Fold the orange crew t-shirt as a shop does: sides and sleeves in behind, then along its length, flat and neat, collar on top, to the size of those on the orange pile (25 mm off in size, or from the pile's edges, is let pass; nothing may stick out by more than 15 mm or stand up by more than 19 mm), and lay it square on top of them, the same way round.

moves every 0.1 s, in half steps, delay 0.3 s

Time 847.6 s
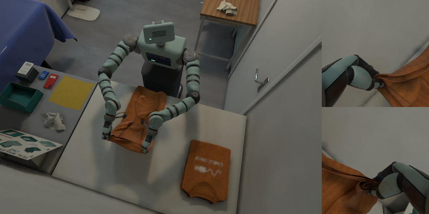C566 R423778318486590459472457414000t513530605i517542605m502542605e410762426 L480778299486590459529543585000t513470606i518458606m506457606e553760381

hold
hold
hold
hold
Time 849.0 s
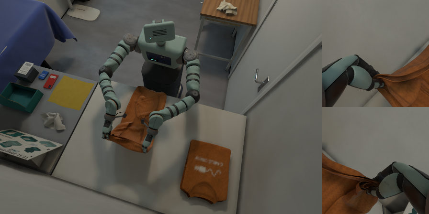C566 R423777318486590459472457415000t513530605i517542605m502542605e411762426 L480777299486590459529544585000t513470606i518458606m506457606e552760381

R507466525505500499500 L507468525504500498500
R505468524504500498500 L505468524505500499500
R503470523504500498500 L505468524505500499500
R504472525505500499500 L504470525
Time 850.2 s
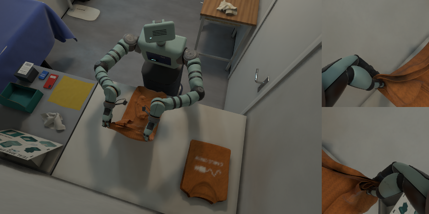C566 R426761333489594466471465411000t513530605i517542605m502542605e405755430 L483761314489594467530535589000t513470606i518458606m506457606e558752382

R500496500502500501500 L501496503
R501496503
hold
hold
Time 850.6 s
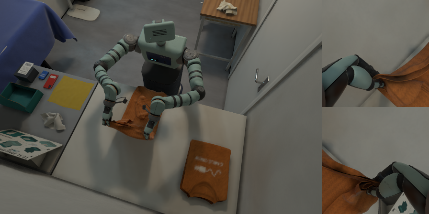C566 R426761334490594467470465411000t513530605i517542605m502542605e404755431 L483760315489594467530535589000t513470606i518458606m506457606e559751382

hold
hold
B495500500
B484500500
L504492509500500500500 B470500500
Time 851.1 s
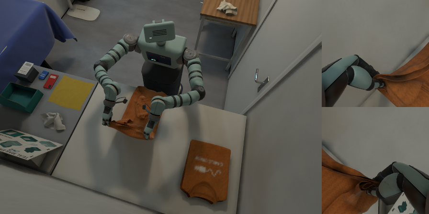C566 R426760334489594468471466411000t513530605i517542605m502542605e404754430 L483760315489594467530535589000t513470606i518458606m506457606e559751382

B457500500
B448500500
B443500500
B442500500
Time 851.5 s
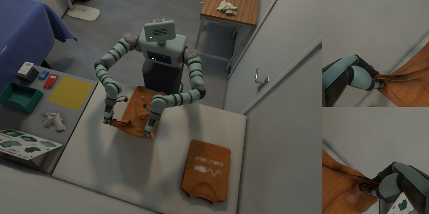C566 R428762339489594468470467410000t513530605i517542605m502542605e406754437 L485762320489594468530534589000t513470606i518458606m506457606e562751389

B446500500
B454500500
B465500500
B479500500
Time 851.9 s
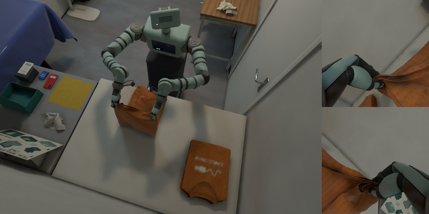C566 R435760362489594467471466411000t513530605i517542605m502542605e414754460 L493760343489594467530535589000t513470606i518458606m506457606e569751412

hold
hold
hold
hold
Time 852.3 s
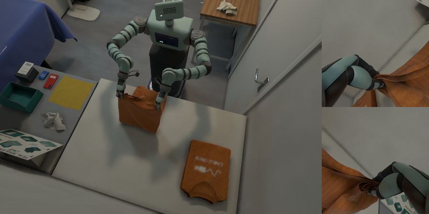C566 R441760379489594467471466411000t513530605i517542605m502542605e419755475 L498760360489594467530535589000t513470606i518458606m506457606e573751427

hold
L503490511
hold
hold
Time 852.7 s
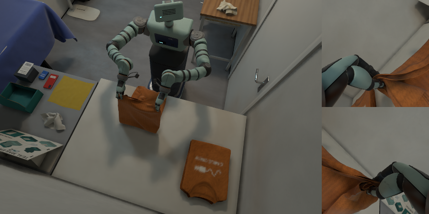C566 R441761378489594468470466411000t513530605i517542605m502542605e419755475 L498761359489594468530534589000t513470606i518458606m506457606e574751427

hold
hold
hold
hold
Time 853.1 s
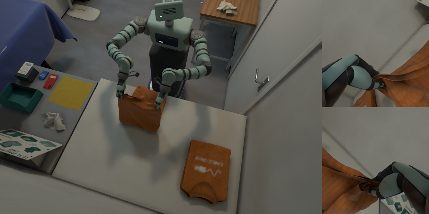C566 R441761379489594468470466411000t513530605i517542605m502542605e419754475 L498760360489594467530535589000t513470606i518458606m506457606e574751427

hold
hold
hold
hold
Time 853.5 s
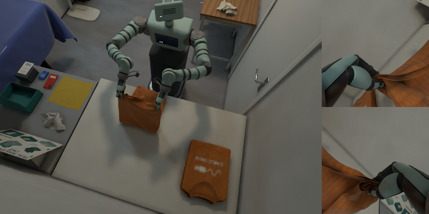C566 R441760379489594468471466411000t513530605i517542605m502542605e419754475 L498760360489594467530535589000t513470606i518458606m506457606e574751427

hold
hold
hold
hold
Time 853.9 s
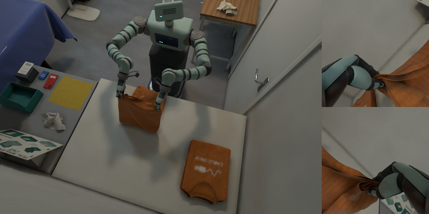C566 R441761379489594468471466411000t513530605i517542605m502542605e419754475 L498760359489594467530534589000t513470606i518458606m506457606e574751427

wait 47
R503508518495500501500 L505508519495500501500
R506522534489500503500 L509522533489500503500
R507526541488500505500 L509526540488500505500
R507524541488500505500 L509524540488500505500
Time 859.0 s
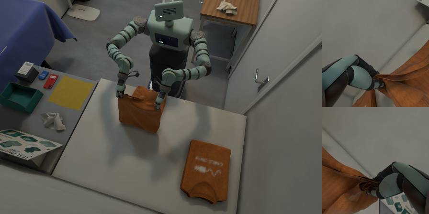C566 R441760379489594468471466411000t513530605i517542605m502542605e419754475 L498760360489594467530535589000t513470606i518458606m506457606e574751427

R508524539486500504500 L509524537489500503500
R508526539487502502500 L509526537489500503500
R507526536489502503500 L508526534489500503500
R505524531491500504500 L508524530489500503500
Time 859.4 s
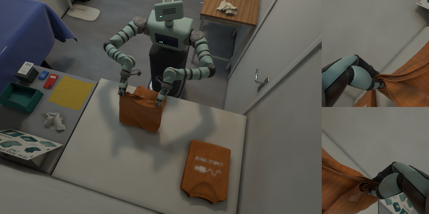C566 R442765385487591460472458414000t513530605i517542605m502542605e411760480 L500765366487591460529542586000t513470606i518458606m506457606e582756427

R506524529491500504500 L506524529491500504500
R506524529489500503500 L506524529491500504500
R505524531489500503500 L506522529489500503500
R505522531489500503500 L506524529489500503500
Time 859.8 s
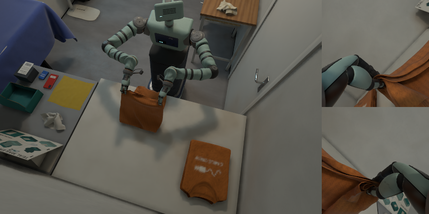C566 R444772393484586451473448419000t513530605i517542605m502542605e406766485 L502772374484586451527552581000t513470606i518458606m506457606e588761428

R504522530489500503500e488518516 L508524530489500503500
R505524528491500504500 L507524527489500503500
R506526526490500506500 L506526526489500503500e510522503
R505528524488500505500 L505528524488500505500e509524505
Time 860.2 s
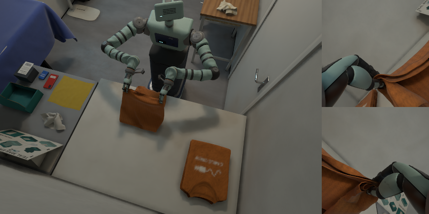C566 R445778399482581444474441424000t513530605i517542606m502542605e403772489 L503778379481581444525559577000t513470606i518458606m506457606e592766429

R505528524488500505500 L506528522488500505500
R505528524486500504500 L505526524488500505500
R506528522487500502500 L505528524487500502500
R506528522489500503500 L506528522487500502500
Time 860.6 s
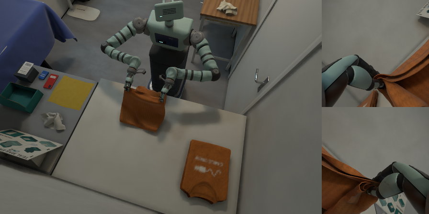C566 R446784404479575437476434429000t513530605i517542606m502542605e401777493 L504784385479575437524566571000t513470606i518458606m506457606e594771430

R506528522488500505500 L506530522488500505500
R506530522488500505500 L506530522488500505500
R504534521488502505500e500526512 L507532520486500504500e502528508
R503534518485502505500 L505536519486500504500e500528507
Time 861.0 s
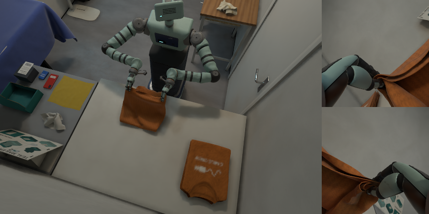C566 R447790409477568431478427435000t513530605i517542606m502542605e400784496 L505790389477568430522573564000t513470606i518458606m506457606e596779432

R503536518485500505500 L503538518485500505500e499534509
R503538518486500504500 L504538516485500505500
R503536518486500504500 L506536517486500504500
R504534516485500505500 L504534516486500504500
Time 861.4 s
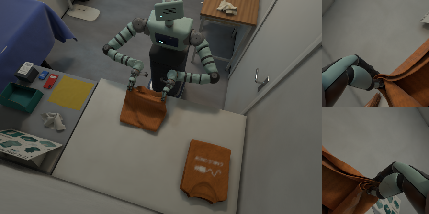C566 R448798413474560424481420443000t513530605i517542606m502542605e400790499 L507798393475560424519580557000t513470606i518458606m506457606e597785434

R503520511 L503520511
hold
L501498503
hold
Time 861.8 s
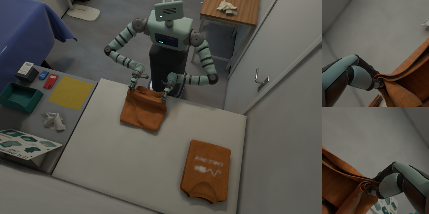C566 R448806416472551418484414452000t513530605i517543606m502542605e401797503 L507806396473551418516586548000t513470606i518458606m506457606e597793436

hold
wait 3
R501478498506500497500 L499476497505500499500
R500458496512500495500e494470487 L499456495514500496500e500468488
R500450496515500495500e493462484 L499450497516500496500e499460486
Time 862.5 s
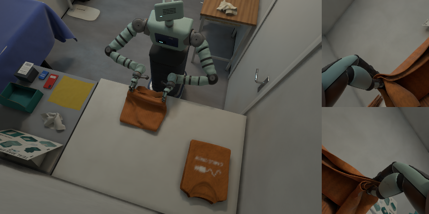C566 R448807416472550418484413453000t513530605i517543606m502542605e401798503 L508807397473550418516587547000t513470606i518458606m506457606e597794437

R500450496516500496500 L499452497515500495500e496464486
R499452497516500496500 L499452495515500495500e495466488
R499450495517500494500 L497450494516500496500e495464488
R496450486517500494500 L494450487516500496500
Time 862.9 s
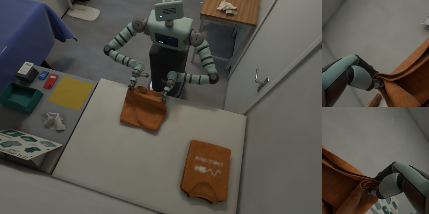C566 R448801415474557422481418446000t513530605i517542606m502542605e400793501 L507801396474557422518582554000t513470606i518458606m506457606e598789435

R494450478516500496500 L493450480517500494500
R492448474515500495500 L492448474517500494500
R490448473515500495500 L493450473515500495500
R490450473516500496500e505454480 L492450474515500495500e485454489
